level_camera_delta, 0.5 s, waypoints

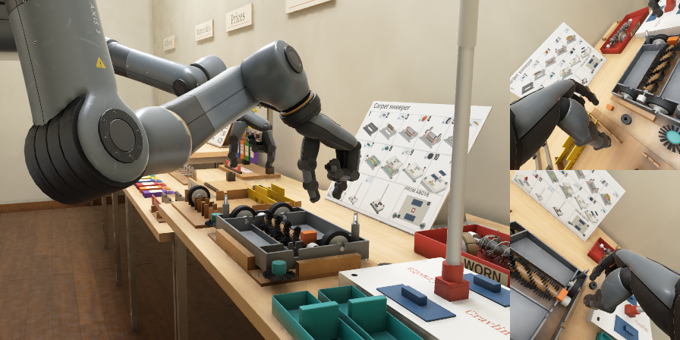R 119 172 833, 0 100 -1, 92 0 39, 17, tips 17 23 124, 25 68 125, 6 44 75, -13 40 66. L -4 169 1159, -1 100 -1, -100 -1 7, 43, tips 17 -4 124, 27 -82 125, 6 -44 75, -13 -40 67. Base. Camera 1130, 0 16 99, 100 0 0

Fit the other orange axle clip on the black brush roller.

R513490423500437501499t500501500i500500500m500500500r500500500 L544515493501453499480t500484499i499510500m500500500r500500500 B500500500
